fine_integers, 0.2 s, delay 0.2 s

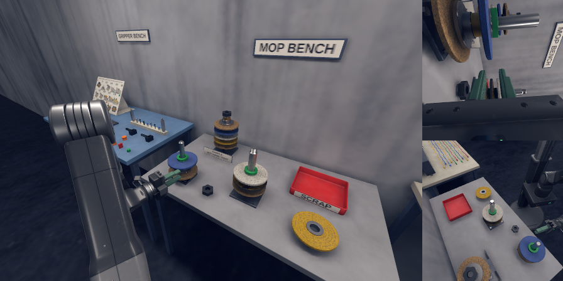R 482 -284 112, 14 -99 0, 0 0 100, 22. Camera -95 -53 633, 71 -51 -50, -58 -81 0
48242,-28439,11177,15653,1135,1120,2169

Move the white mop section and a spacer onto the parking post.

40119,-33874,11700,15686,851,808,2169
